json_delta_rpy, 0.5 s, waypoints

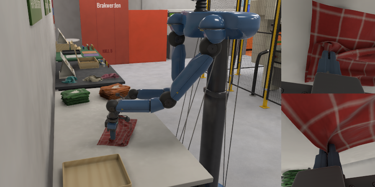R 489 -344 40, 53 -33 -78, 53 85 0, 6. L 575 -3 41, -1 -19 -98, -39 -90 18, 2. Base. Camera 830 1440 800, -27 -91 -31, -96 29 0

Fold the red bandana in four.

{"right": {"position": {"x": 9.6, "y": -2.9, "z": -14.0}, "rotation": {"roll": 0.4, "pitch": 1.3, "yaw": 0.0}, "grip": 0.08}, "left": {"position": {"x": 10.9, "y": -5.4, "z": -12.0}, "rotation": {"roll": 0.6, "pitch": 0.9, "yaw": 0.0}, "grip": 0.00}, "base": {"forward": 0.0, "left": 0.1, "turn_left": 0.0}}
